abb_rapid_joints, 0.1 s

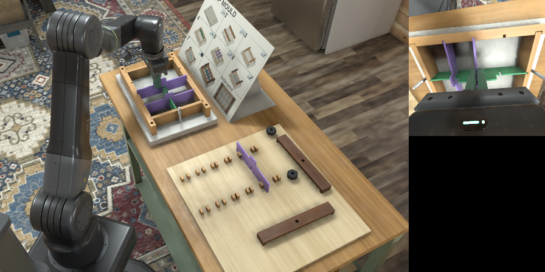R joints -5 44 69 -1 68 52, 632 -28 90, 0 0 -100, 74 67 0, 3. Torso joints 348. Base. Camera -395 -523 1084, 63 20 -75, 30 -96 -1
MoveAbsJ [-4.6,44.3,68.7,-0.6,67.5,52.4], vmax, fine, tool0;
g_MoveTo 3.3;
Set_torso [347.7];
Set_base [0.0,0.0,0.0];

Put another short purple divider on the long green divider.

MoveAbsJ [-4.6,44.6,69.0,-0.6,66.7,52.5], vmax, fine, tool0;
g_MoveTo 0.3;
Set_base [-0.1,-0.1,0.0];
